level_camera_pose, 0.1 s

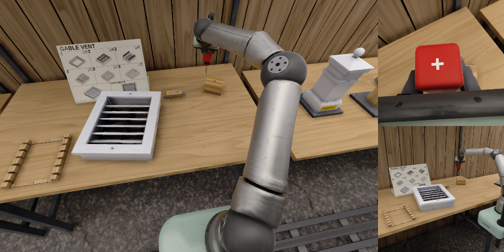R 96 435 830, 19 71 68, 97 -1 -26, 42. Base. Camera 695, 0 78 62, 100 0 0
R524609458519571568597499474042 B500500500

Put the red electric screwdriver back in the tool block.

R533610460521570568596500471032
